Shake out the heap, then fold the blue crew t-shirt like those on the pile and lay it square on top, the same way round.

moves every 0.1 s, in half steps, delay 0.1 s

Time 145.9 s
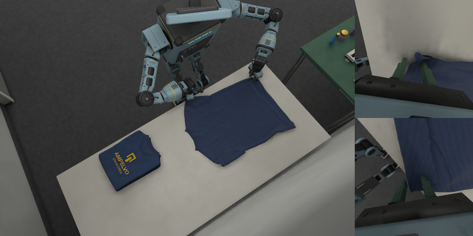C569 R499905443500600500516499401028e431830409 L616904482500600499543499410029e638825552

L499506502500502500497
hold
L499504502502500501500
hold
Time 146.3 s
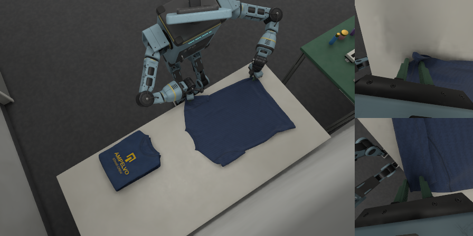C569 R499905443500600500516500401028e431830409 L616904482501600499542499409026e638825552

R499504502502500500490 L500506502502500501490
L500506502500500500490
L499504502
hold
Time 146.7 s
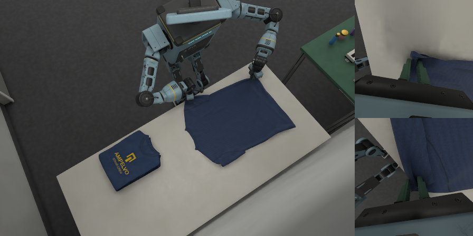C569 R499905443501600500516500401019e431830409 L616904482501600499542499409017e638825552

R499506502500500502490 L500506502502500501494
R499504502500500502490
R498504500502500500495 L500504502502500500494
R500506500502500500495 L499504502500500500494
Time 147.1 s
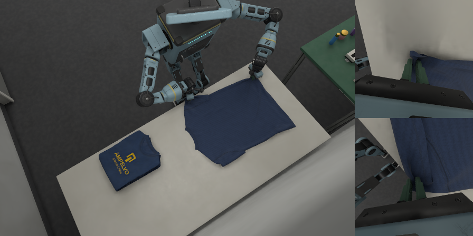C569 R499905444500600500516500401005e431830409 L616904482501600500542499409003e638825552

R500504500
L500506502
hold
R500504498500500500490
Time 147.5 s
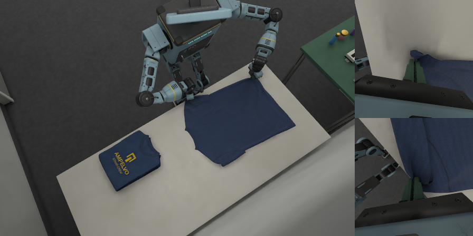C569 R499905444500600500516500401004e431830409 L616904482501600499542499409003e638825552

hold
hold
R500506500
hold
R500504500
hold
hold
hold
L500504500
hold
hold
L500506502
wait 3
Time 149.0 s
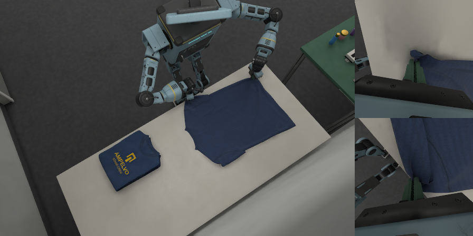C569 R499905444500600500516500401003e431830409 L616904482501600499542499409003e638825552

hold
hold
R500506500
hold
R500504500
hold
hold
L500504502
hold
L500506500
hold
hold
hold
R500506500
L500504502
hold
R500504500 L500506500
hold
hold
hold
hold
L500504502
R500506498
L500506500
R500504500
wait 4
L500504502
hold
L500506500
hold
hold
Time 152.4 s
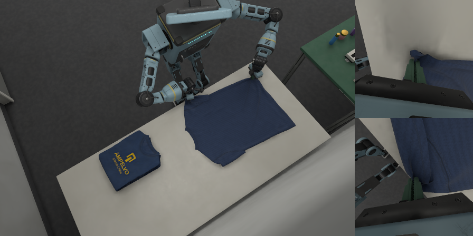C569 R499905444501600500516500401003e431831409 L616904482501600499542499409003e638825552

R498500499 L499500506502498501500
R498494499 L498492511
R498486500 L496484515502496500500
R496480501500500502500 L495480520500494500500
R496482501 L491484523500494502500
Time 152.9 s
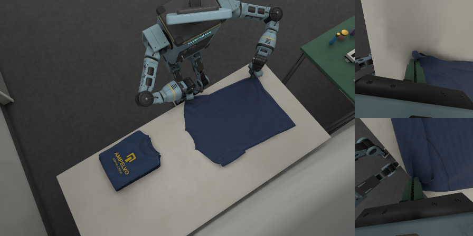C569 R498903444500600500516500401003e430829409 L615902484500600500544500410003e638823555

R496488501 L490490525502496501500
R496492501 L490494527502496500500
R496492501 L488494526500496500500
L488496526500496500500
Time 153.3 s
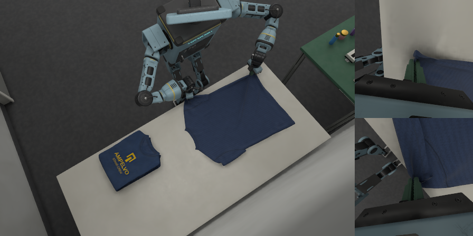C569 R497900444500600500516501401003e430828409 L613900490500600501548501412003e638822560

R498498500 L489498523500496500500
R498498500 L492498518500496502500
L493500512
hold
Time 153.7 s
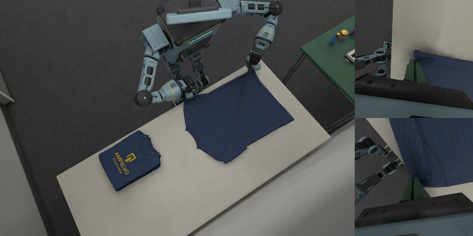C569 R497899444500600500516500401003e429828409 L611899494499600500550501413003e638821563

L499500502
hold
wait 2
R501492498 L501496498
R504482493500498500500 L504490493500500498500
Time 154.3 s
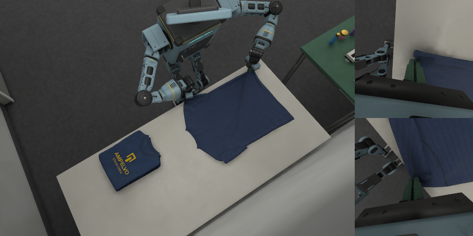C569 R497899444500600500516501401003e429827409 L611899495499600501550501413003e638821563

R507472486500496500500 L507482488
R510468481500496500500 L509480487
R513468476500496500500 L511480485
R514470474500494500500 L510482483502498500500
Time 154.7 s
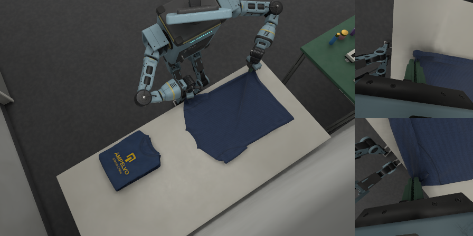C569 R499893441500600500518500402003e429823408 L612895492500600500550500413003e639820562

R516472473502492500500 L512484483504498501500
R518474473504492501500 L512484481505500503500
R519474469505492503500 L512484481505500503500
R519478469505492503500 L512486481505500503500
